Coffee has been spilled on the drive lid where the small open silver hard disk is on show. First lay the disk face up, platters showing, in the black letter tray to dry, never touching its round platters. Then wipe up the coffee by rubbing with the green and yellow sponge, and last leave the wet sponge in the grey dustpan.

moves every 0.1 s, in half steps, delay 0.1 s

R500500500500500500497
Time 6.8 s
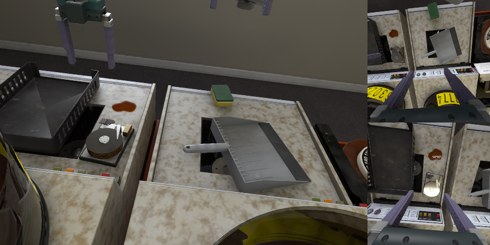C541 R453571377500600500600500493080e442517431 L527529361500600500600500493080e574491383

R503506501
R507516500498502501489
R514536500496504500500
R524558501493506500489
R533580503489506502500
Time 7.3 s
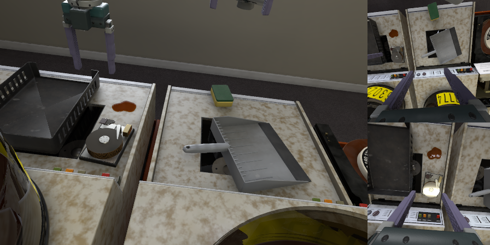C541 R456578377500600498600500491060e443519433 L527529361500600500600500493080e574491383

R537592503487508501487
R537596503487510501500
R536598501487510501496
R532594502489508502500
R527588502491506501500
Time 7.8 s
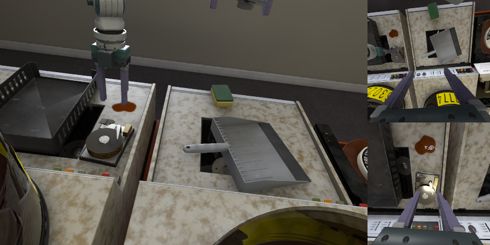C541 R466604378497599487599500483045e448530436 L527529361500600500600500493080e574491383

R520568502
R511544503497502499500
R503524501
R500510500498500501500
hold
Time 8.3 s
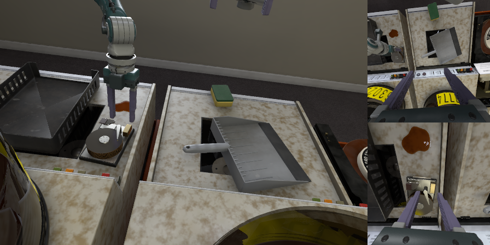C541 R468613378497599485598500482045e452535437 L527529361500600500600500493080e574491383

hold
R500502500
R501508497
R501516497
R501528494
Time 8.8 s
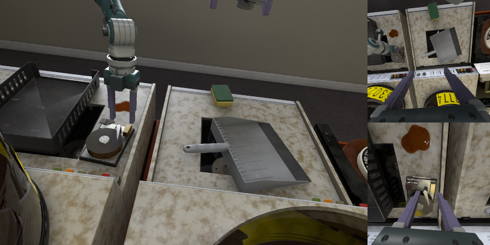C541 R468615378497599485598500482045e453536436 L527529361500600500600500493080e574491383

R500536493
R500538493
R500534496
R500528500
R500520500
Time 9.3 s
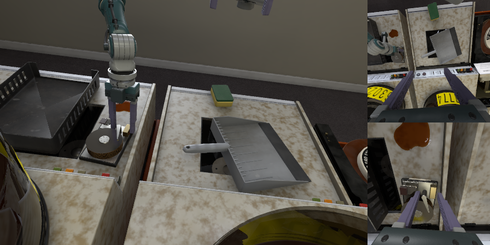C541 R468623377497599485598500482045e457540434 L527529361500600500600500493080e574491383

R500512500
hold
hold
R499502498500500500460
R499502498499500498460
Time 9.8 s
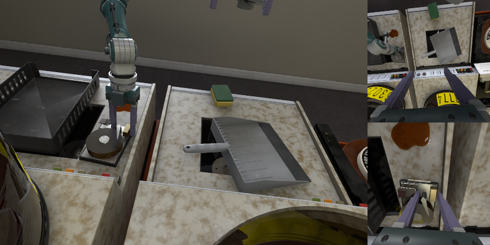C541 R468624377497599485598501482044e458540434 L527529361500600500600500493080e574491383

R499502498499500498460
R503502498499500498460
hold
hold
hold
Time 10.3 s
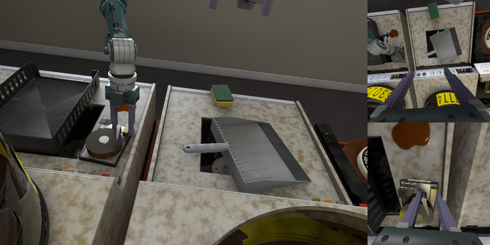C541 R468624376497599485598500482036e458540434 L527529361500600500600500493080e574491383

hold
R502500499503500498500
R501494497508500497500
R500486496517500497500
R499476494524500497500
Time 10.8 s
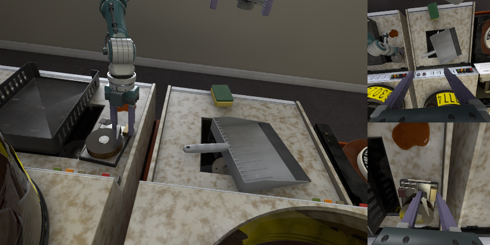C541 R468623376498599490598500481036e458540432 L527529362500600500600500493080e574491383

R496468490530500495500
R497464488535500495500
R497460483536500494500
R497458483535500495500
R498448485524500497500
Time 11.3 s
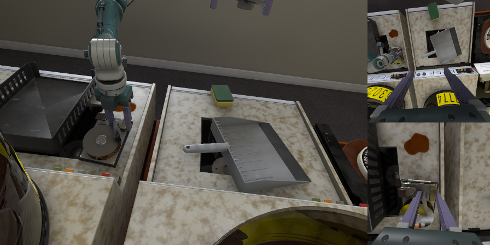C541 R467614373505597523598499481036e465536414 L527529362500600500600500493080e574491383

R495434489512500500500
R496428493503500501500
R496430498
R499432498
R499434498
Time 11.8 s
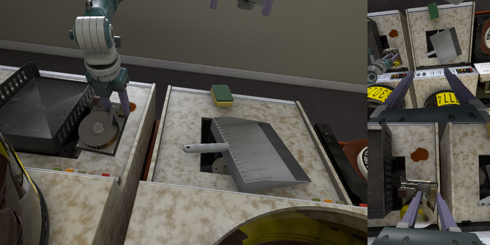C541 R467598373505597526598499482036e461532412 L527529362500600500600500493080e574491383

R498438497
R498446497
R499460498
R499474498e488486500
Re490488499
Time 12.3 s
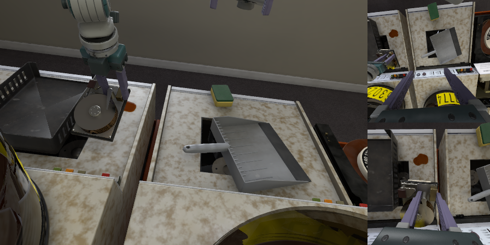C541 R467587373506596526598499481036e458529412 L527529362500600501600500493080e574491383

hold
hold
hold
hold
hold
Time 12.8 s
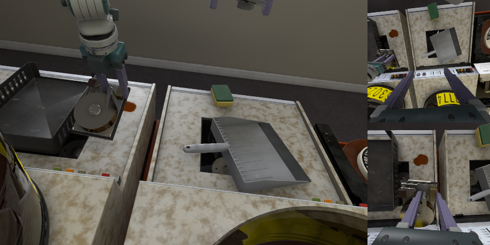C541 R467587372506596526598499481036e457528412 L527529362500600500600500493080e574491383

hold
R498496497
R498496497498500504500
hold
hold
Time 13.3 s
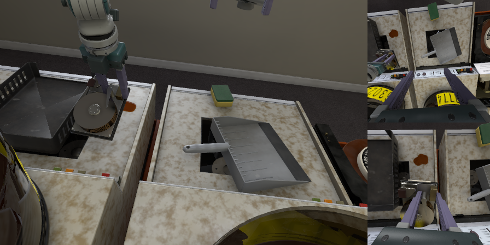C541 R467587372505597525598500481036e457528412 L527529362500600500600500493080e574491383

hold
R492494503
R485494507
R474496516498498501500
R464496522
